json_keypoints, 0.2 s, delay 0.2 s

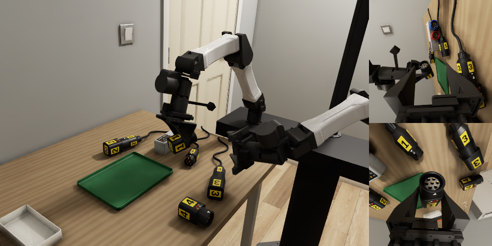R 520 -357 930, 33 4 -94, 43 89 18, 54. L 443 -216 934, -9 -96 -27, 5 27 -96, 75. Camera 1229 148 1385, -74 -53 -41, -59 80 4
{"right": {"points": [479.9, -361.4, 1043.5, 503.8, -389.9, 923.6, 535.2, -324.3, 937.1]}, "left": {"points": [453.7, -101.1, 966.3, 445.6, -203.4, 888.2, 441.1, -228.8, 979.1]}}

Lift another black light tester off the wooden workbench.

{"right": {"points": [394.2, -372.2, 1046.2, 443.5, -358.8, 933.0, 437.7, -299.3, 955.5]}, "left": {"points": [455.6, -102.8, 969.1, 449.8, -205.3, 891.1, 444.9, -230.6, 981.9]}}
